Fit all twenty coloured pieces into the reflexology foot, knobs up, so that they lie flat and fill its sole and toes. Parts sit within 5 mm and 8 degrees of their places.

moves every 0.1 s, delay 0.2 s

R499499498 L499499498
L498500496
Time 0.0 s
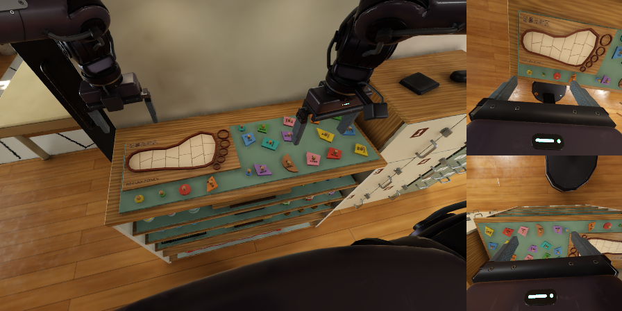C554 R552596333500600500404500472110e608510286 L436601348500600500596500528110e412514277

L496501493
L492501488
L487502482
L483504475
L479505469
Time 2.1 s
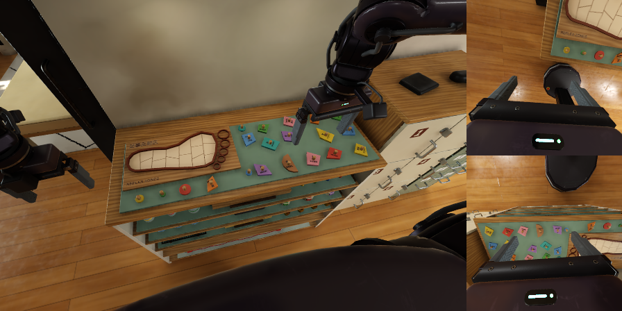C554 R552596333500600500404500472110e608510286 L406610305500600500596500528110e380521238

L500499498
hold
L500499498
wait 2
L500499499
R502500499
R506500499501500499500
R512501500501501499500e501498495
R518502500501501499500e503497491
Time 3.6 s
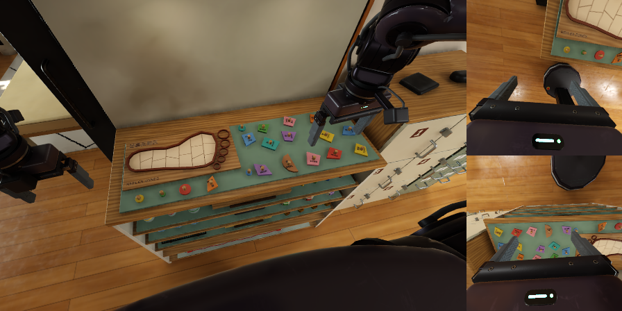C554 R566598334503600502404504474110e612510278 L406610305500600500596500528110e380521238

R532509492e509504482
R531511489e509506481
R528512487e509508482
R525514486e509510484
R521515485499500500500e509511486
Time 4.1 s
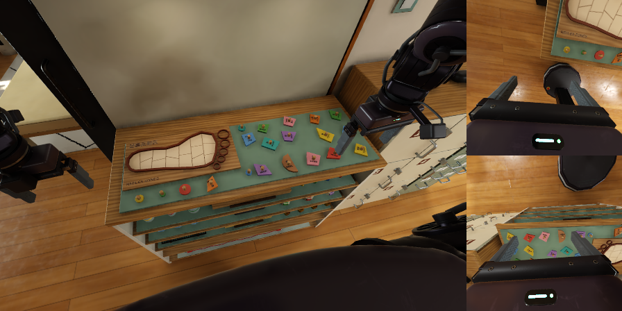C554 R582603329504600503403505475110e618513266 L406610305500600500596500528110e380521238

R517515485499499501500e508512487
R513515485499499502500e507513489
R509514486499499502500e507513491
R506512488499498501500e506512494
R505510490499498501500e504510497
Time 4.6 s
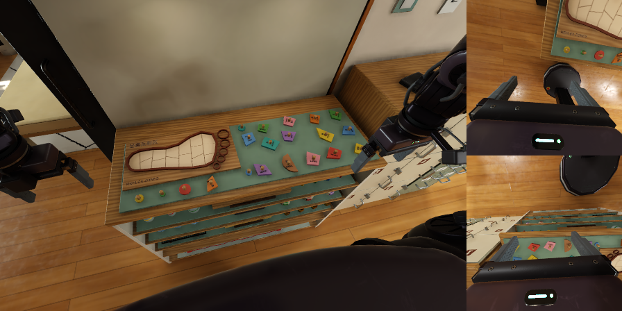C554 R591613321501600501404502473110e622519258 L406610305500600500596500528110e380521238

R503508492499499501500e504508497
R501504495e503506499
R500502496
hold
hold
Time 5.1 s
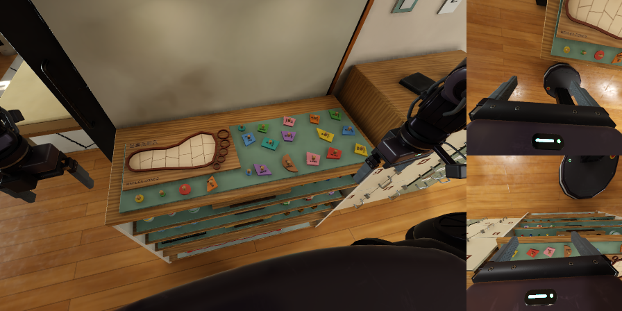C554 R593616319500600500404500472110e624523256 L405610305500600500596500528110e380521238

hold
R500499499
hold
R500498498
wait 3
B501499503
B505498512
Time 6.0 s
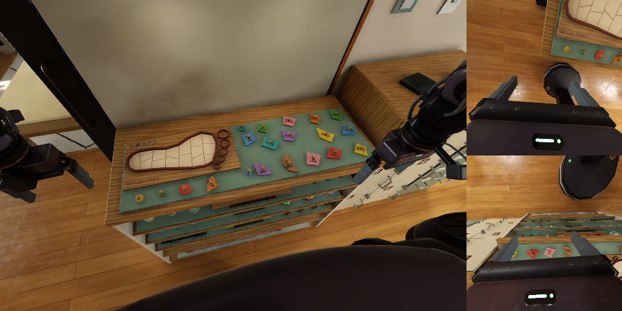C554 R593616319500600500404500472110e624522255 L406610305500600500596500528110e380521238

B512496526
B518493541
B523491553
B527490562
B530489568
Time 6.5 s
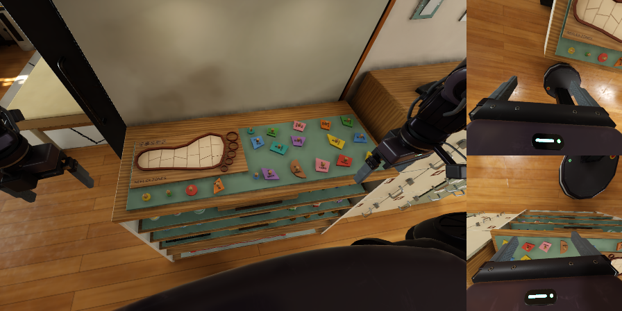C554 R593616319500600500404500472110e624523257 L405610306500600500596500528110e380521239

B531488571
B531489571
B530490567
R499499498500500500500 B526491559
B521492550
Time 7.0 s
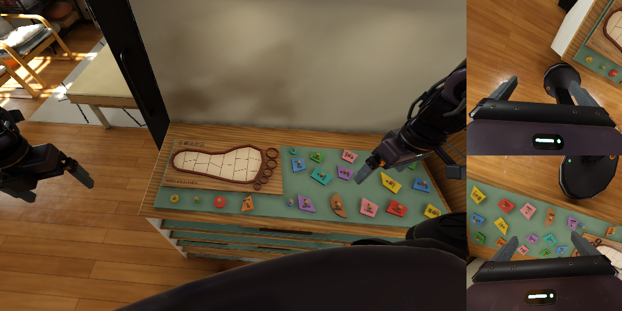C554 R593616319500600500404500472110e623522260 L405610305500600500596500528110e379521237

B516493538
B511495524
B504498509
hold
hold
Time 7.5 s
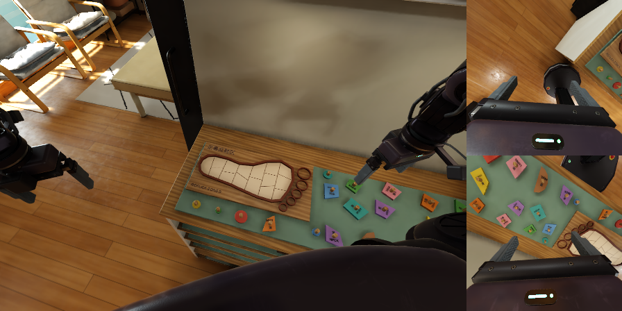C554 R593616318500600500404500472110e624522254 L406610304500600500596500528110e380521237

hold
hold
hold
hold
hold
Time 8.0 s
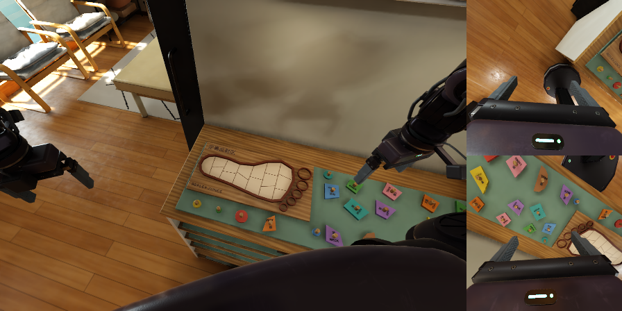C554 R593616319500600500404500472110e624523256 L405610305500600500596500528110e380521239

hold
R500497498 L500497498
R500493499e501495503 L500493499e501493502
R500489500e501490503 L499490500e501488503
R500491499e501491503 L499491499e500490502
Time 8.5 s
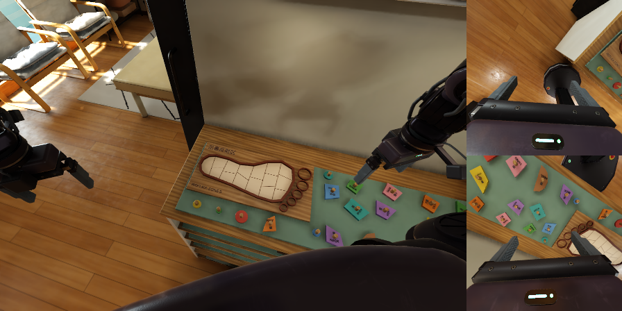C554 R593615319500600500404500472110e624522255 L406609305500600500596500528110e380520238

L500496498
hold
hold
hold
R500507499500494500460
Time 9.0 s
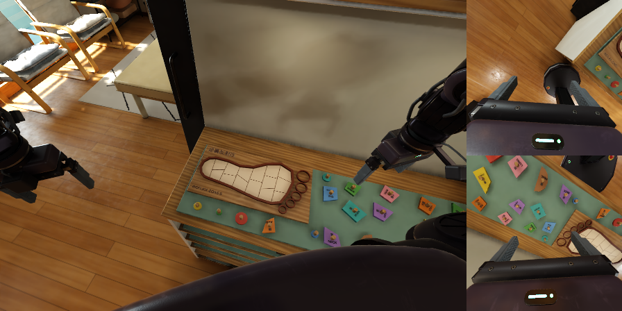C554 R593616319500600500404500472110e624523256 L406610305500600500596500528110e380521238

R500518498500487500460
R500529495500485500460
R501537492500485500500
R503541487501485500500
R505541480501485500460
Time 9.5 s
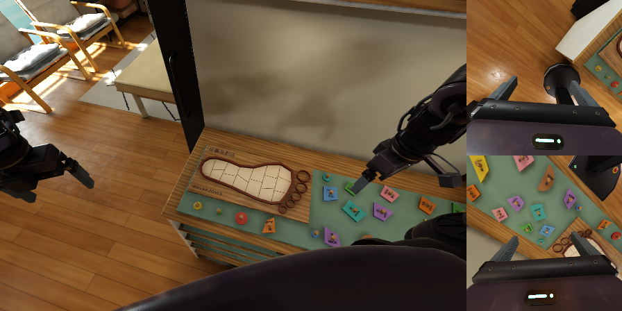C554 R593631316500600499414500450087e624525259 L406610305500600500596500528110e380521238

R507537472501486500460
R508532465500486500460
R509524460500485500500
R509518458501485500500
R509514461501485500500
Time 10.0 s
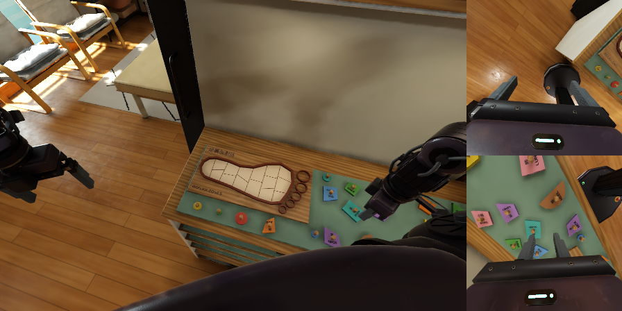C554 R597648301500600500429500429026e623522260 L406610305500600500596500528110e379521238

R508511467500485500500
R505509477500485500500
R503509487500487500500
R501505494500492500500
R500501497
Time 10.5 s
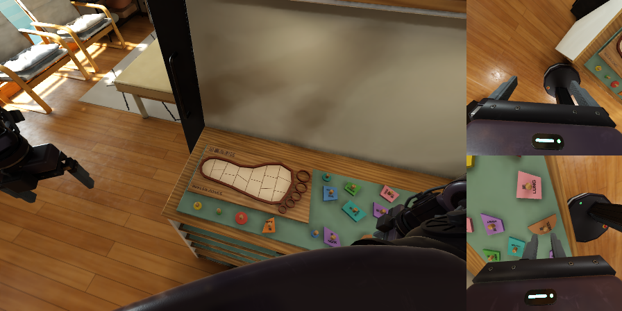C554 R601655286500600500453500412026e621518259 L405610305500600500596500528110e380521239

hold
hold
hold
R500509499
R500518500
R500521499
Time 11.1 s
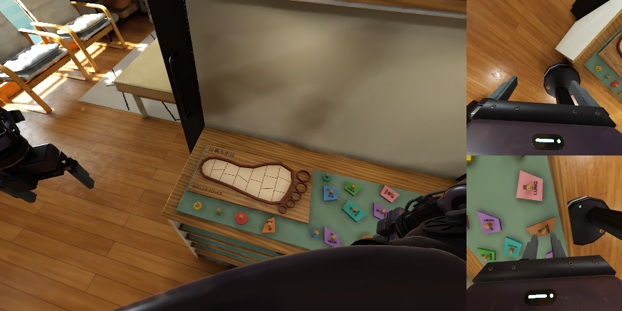C554 R601657286500600500454500411026e622519260 L406610305500600500596500528110e380521239

R500519499
R500513499
R500507498
R500503499
hold
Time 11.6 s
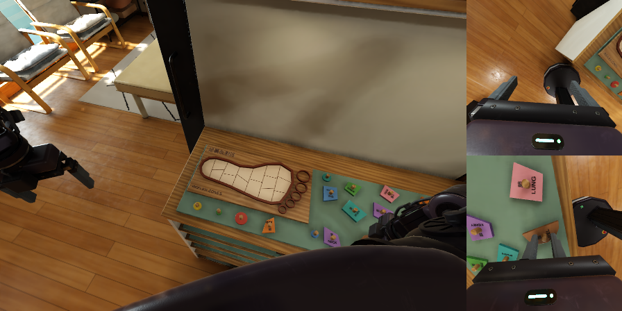C554 R601666286500600500454500411026e624527265 L405610305500600500596500528110e379521238

hold
R500499499500500500474
hold
hold
hold
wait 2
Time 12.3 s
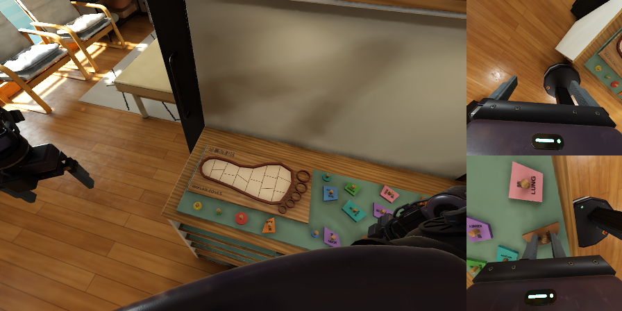C554 R601666286500600500454500411012e625528265 L405610305500600500596500528110e380521238

hold
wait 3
R499490499
R497480500
R486477506
R473479514
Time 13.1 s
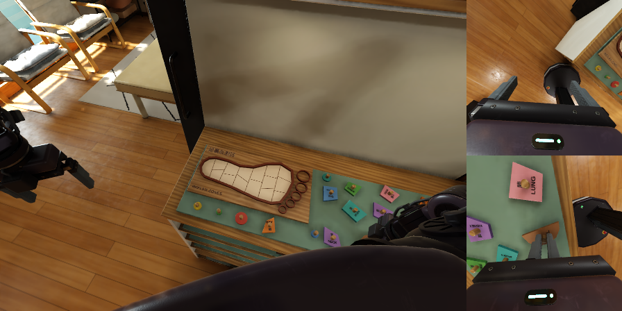C554 R600663286500600500453500411011e623524263 L405610305500600500596500528110e379521238

R463484521
R457490524
R455493525500501500500
R455494524
R454494524
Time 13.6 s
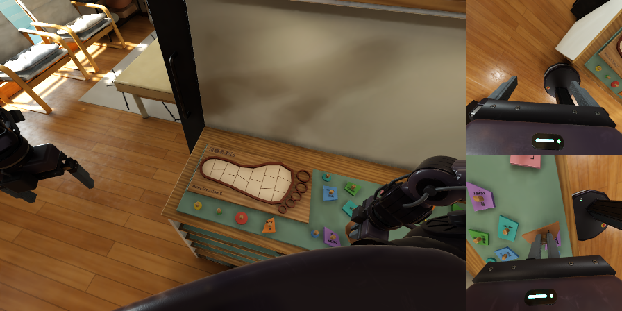C554 R580654298500600500453500412011e626533268 L406610305500600500596500528110e380521238

R455495524
R455496524
R455496524500501500500
R461497521e474542537
R466498517e473519538
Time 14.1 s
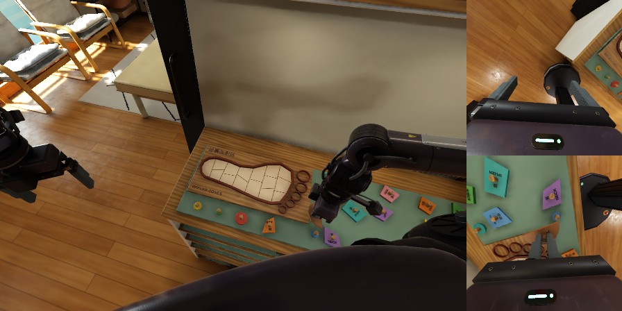C554 R555651312499600500452500412011e621564286 L406610305500600500596500528110e380521238

R467498517e472505539
R463497520e465500542
R457497523e460497543
R454497525e456493541
R454498525500501500500e454489537
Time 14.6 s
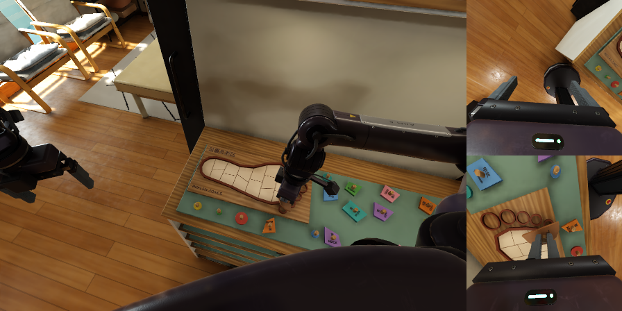C554 R537650322500600500452500412011e604568308 L406610305500600500596500528110e380521238

R455498524e454485532
R455498524e451480528
R455499524e448477524
R455500524e446476519
R455500525501501501500e447485513
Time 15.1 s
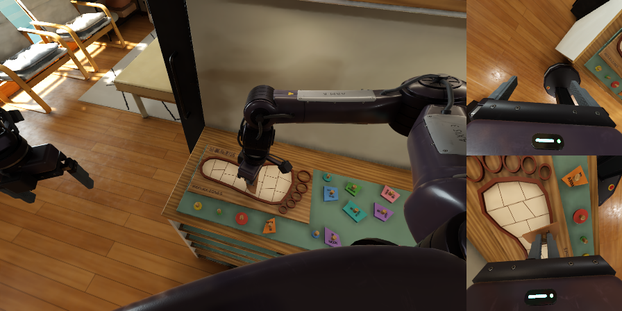C554 R512650336500600499451500413011e577559325 L406610305500600500596500528110e380521237

R455501525e449494507
R457503524e446496504
R459506523e445498500
R467511518e453507497
R477516512501501500500
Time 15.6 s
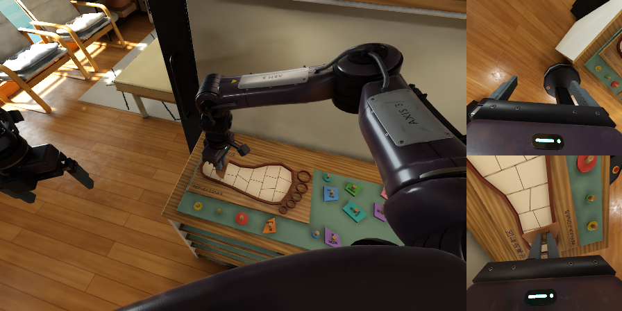C554 R487651350500600500450500413011e549553328 L406610304500600500596500528110e380521237

R490518506
R499515501
R502508499
hold
hold
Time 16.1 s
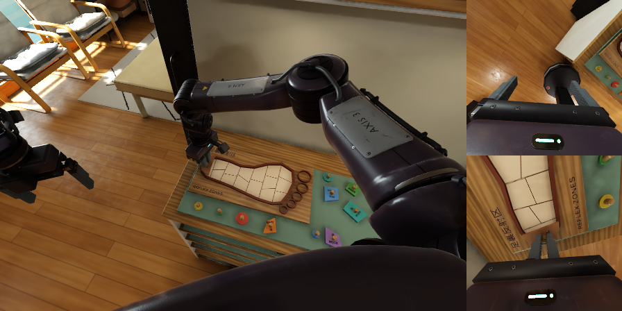C554 R478660355500600500450500414011e539559326 L406610304500600500596500528110e380521237

hold
hold
hold
hold
hold
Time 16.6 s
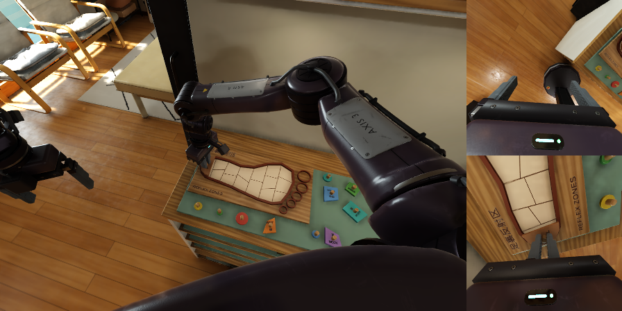C554 R478660355500600500450500414011e539559326 L406610304500600500596500528110e380521237

hold
R503499499
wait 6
R502499500
R503499501
R503500501
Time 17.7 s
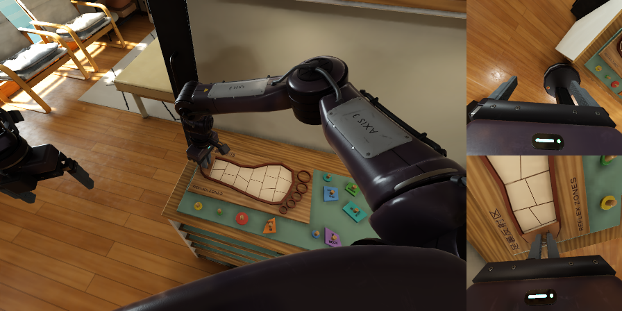C554 R479660356500600500450500414011e539559326 L406610304500600500596500528110e380521237

R502502500
R501504499
R501505499
R501505499
R501504498
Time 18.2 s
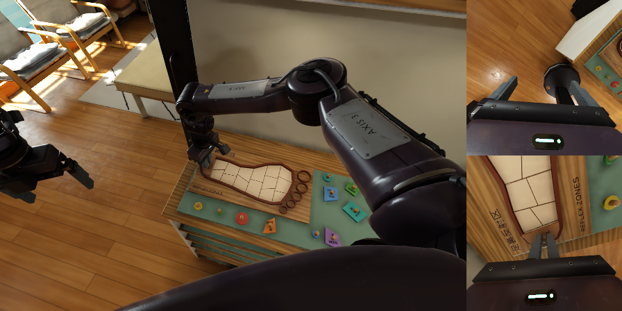C554 R479662356500600500450500414011e539560326 L406610304500600500596500528110e380521237

R501504499
R501502499500500500515
hold
hold
R501500499
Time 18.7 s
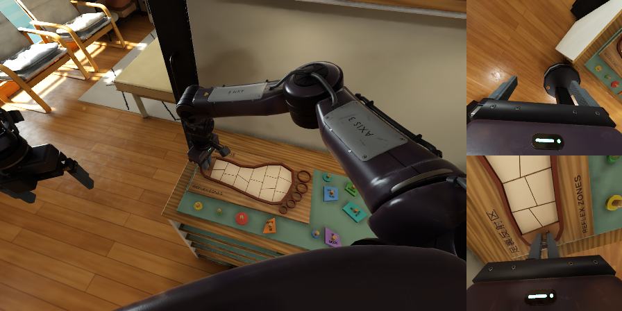C554 R479663356500600500449500414016e538561326 L406610304500600500596500528110e380521237

hold
hold
R502489499
R506480498500499501500
R521479496500497501500
R539484493499496500500
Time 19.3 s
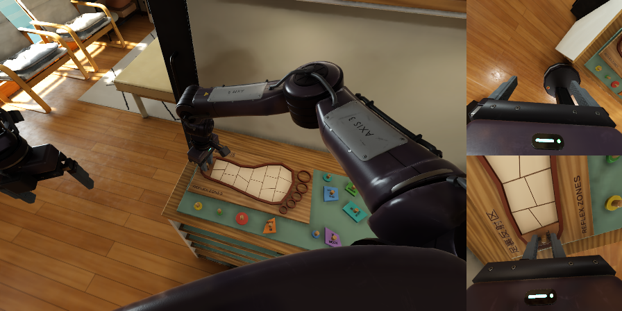C554 R479660356500600501450501414026e541558327 L406610304500600500596500528110e380521237

R550488492499495500500e546488504
R553491491500495500500e547487501
R554494490500495500500
R554495490500495500500
R553496491499495500500
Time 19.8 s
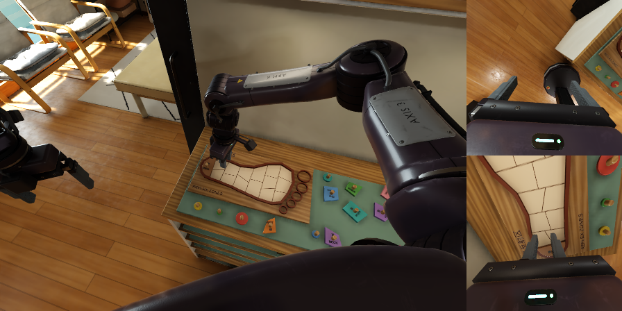C554 R502653352500600500457500410026e567551327 L406610304500600500596500528110e380521237

R553497491499495500500
R554498491500495500500e542493482
R554498491500496499500
R554498490500495499500
R553498490500495500500
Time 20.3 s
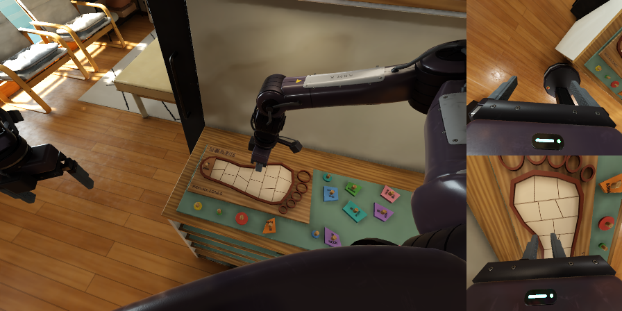C554 R534651347500600500467500406026e593548318 L406610304500600500596500528110e380521237

R553498491500495500500
R554499491500495500500
R553500490500495500500
R553500490500495499500
R552500491500495499500
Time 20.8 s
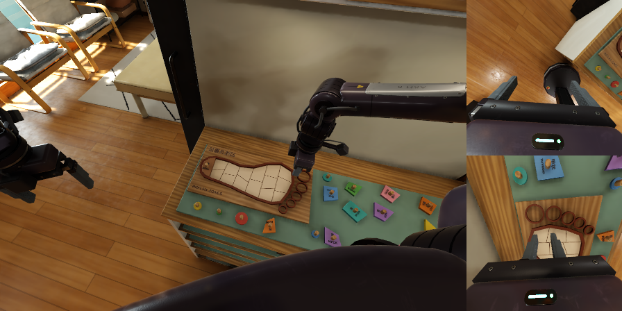C554 R560651343499600500475500403026e614549299 L406610305500600500596500528110e380521238

R553501491500496500500
R553502491500496500500
R552502491500495499500
R547503491500495499500
R540504492500495500500
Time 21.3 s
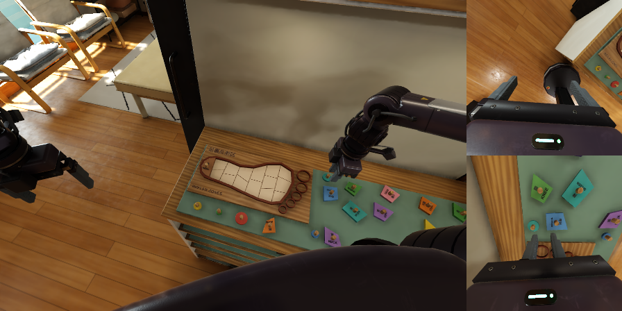C554 R589652338499600500484500401026e625553278 L406609305500600500596500528110e379521238

R528505495500495500500
R518505497500495499500
R508503498
hold
hold
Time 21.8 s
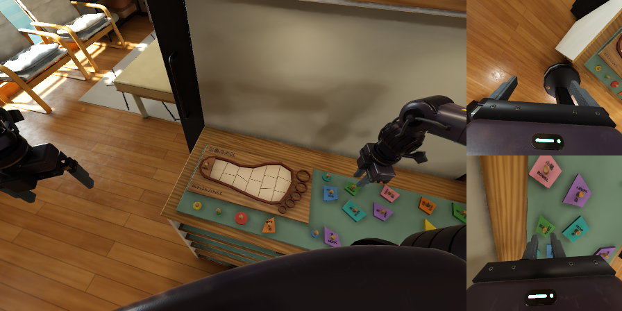C554 R606655335500600500494500400026e627554272 L405609305500600500596500528110e379521238

hold
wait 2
R498499499
R497499499
hold
hold
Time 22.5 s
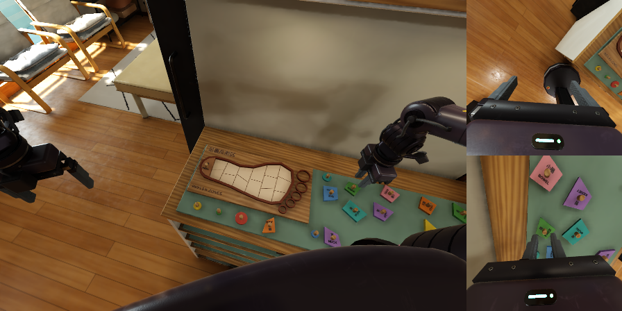C554 R606655335500600500493500400026e627554272 L406609305500600500596500528110e379521238

hold
R499508498
R499517498
R499520499
R499518499
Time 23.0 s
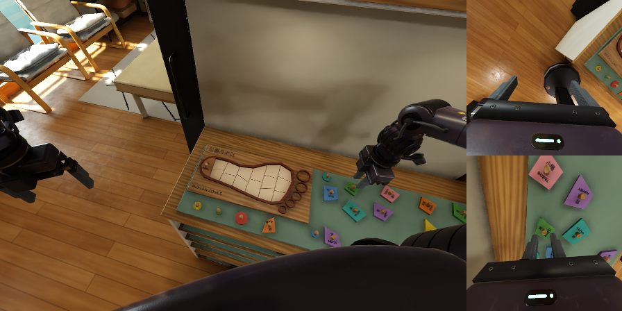C554 R606660335500600500493500400026e626554274 L406609305500600500596500528110e379521238

R499513499
R500507498
R500502499
hold
hold
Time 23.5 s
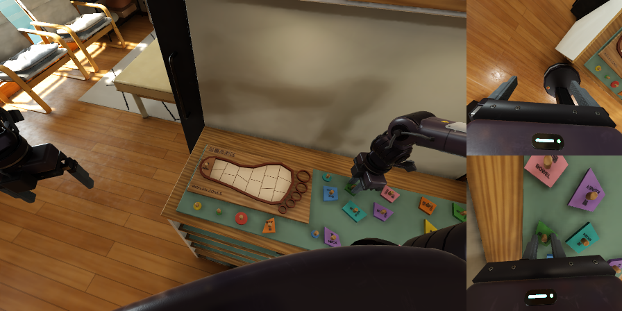C554 R606665335500600500493500400026e625554277 L406610305500600500596500528110e379521238

R499499499501500500474
hold
hold
hold
hold
hold
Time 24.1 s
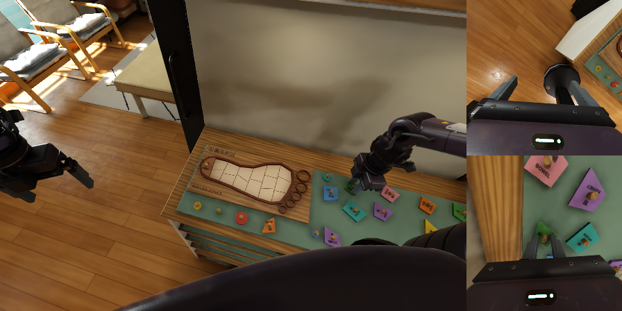C554 R606666335500600500493500400019e626554277 L406609305500600500596500528110e379521238

hold
hold
R500489499
R497479499
R483476500499498500500
R468478503499495500500
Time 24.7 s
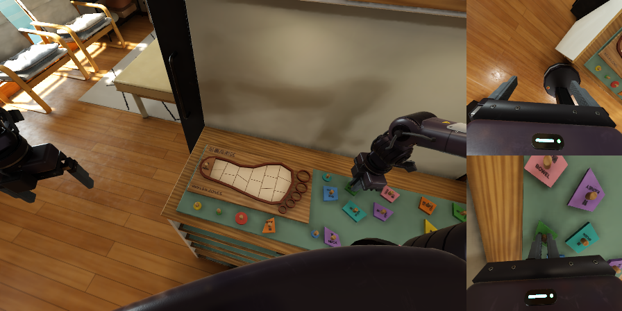C554 R605661335500600501493501400010e626554274 L406610305500600500596500528110e379521238

R456483505500494500500
R450488505500495500500
R448491504500495500500
R447493504500494500500
R447494505500494500500
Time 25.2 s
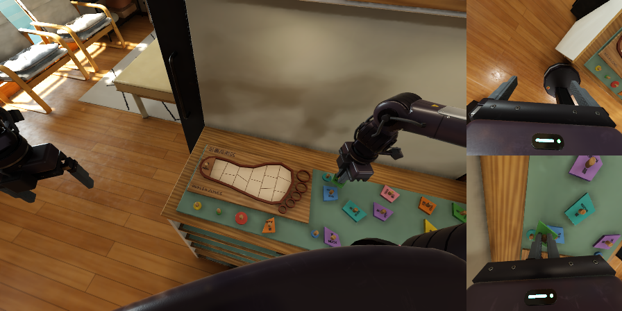C554 R582653338500600500503500400010e623553284 L406610305500600500596500528110e380521238

R448495504500494500500e476495540
R448495504500494500500e473495539
R447495505500494501500e468496537
R447496505500495501500e465499536
R447496505500495500500e462499535
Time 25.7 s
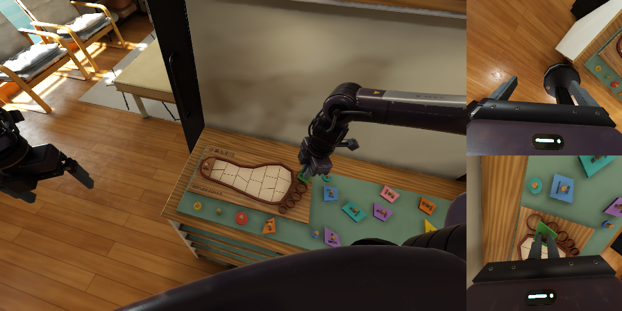C554 R556651341500600500514500401010e609551305 L406610305500600500596500528110e380521238

R448498504500494500500e458498532
R448498504500494500500
R448498505500494500500
R448499505501494501500
R448500505501495501500
